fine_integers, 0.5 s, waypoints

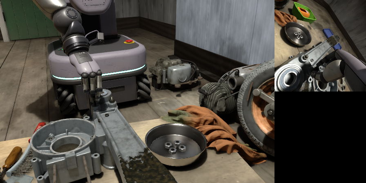R 535 -98 221, 0 1 -100, 98 20 0, 8, tips 13 25 105, 13 54 105, 6 37 55, -8 35 49. Camera 1096 -178 465, -87 30 -39, 34 94 -4
53496,-9790,22098,-19866,-24220,-146,813,1326,2450,10450,1303,5369,10509,568,3678,5451,-821,3481,4930

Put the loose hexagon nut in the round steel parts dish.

53466,-9893,22130,-30516,-7527,-66,936,1337,2409,10447,1301,5424,10509,569,3647,6091,-818,3372,5451
